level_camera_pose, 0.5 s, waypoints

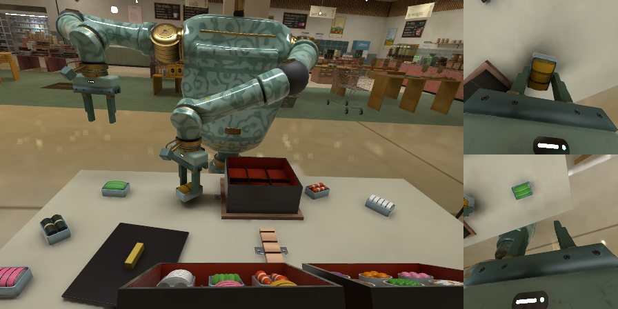R -367 235 708, 0 100 -1, -100 0 7, 52. L -98 395 617, 0 100 0, -72 1 70, 45. Base. Camera 447, 3 42 91, 100 -7 0
R408559427500600499400500507052 L476599404500600500428501570045 B500500500

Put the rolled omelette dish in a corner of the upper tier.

L489578404500600500415500553043
